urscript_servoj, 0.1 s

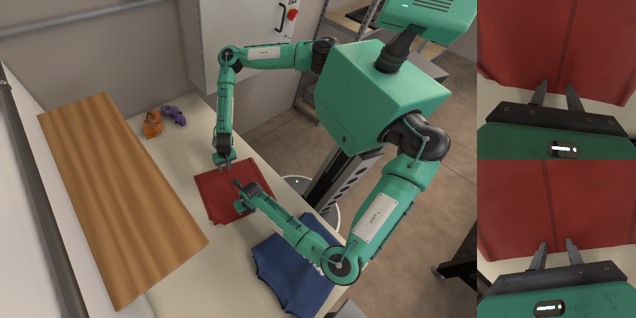R joints 75 37 -115 97 73 -56 -27, 520 -179 796, -1 5 -100, 100 8 0, 39. L joints 56 29 -90 96 59 -73 -15, 508 73 798, 1 -8 -100, -100 -8 0, 39. Torso joints 741. Base. Camera 726 430 1776, -24 -53 -81, -94 35 5
servoj([1.3053, 0.6389, -2.0137, 1.6960, 1.2669, -0.9700, -0.4663]) # right
rq_move(164) # right
servoj([0.9728, 0.5009, -1.5705, 1.6737, 1.0246, -1.2657, -0.2606]) # left
rq_move(165) # left
set_torso([0.741])
set_base([0.000, 0.000, 0.0000])

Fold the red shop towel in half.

servoj([1.3000, 0.6361, -2.0140, 1.6904, 1.2637, -0.9667, -0.4664]) # right
servoj([0.9684, 0.5001, -1.5720, 1.6704, 1.0204, -1.2612, -0.2614]) # left
set_base([0.000, 0.000, 0.0002])
